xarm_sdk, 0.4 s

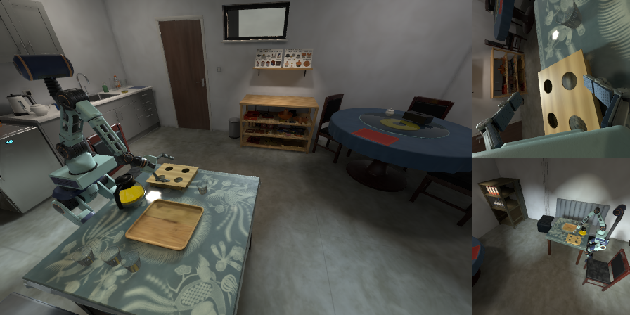R 544 155 898, 46 63 -63, 10 -74 -66, 138. Base. Camera 1188 -682 1579, -20 83 -52, 97 23 -1
arm.set_servo_cartesian([544.3, 154.8, 898.3, -133.4, -24.2, -15.4])
arm.set_gripper_position(850)
base.move(0.0, 0.0, 0.0)

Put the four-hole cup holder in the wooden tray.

arm.set_servo_cartesian([540.8, 147.2, 864.8, -145.0, -40.9, 18.0])
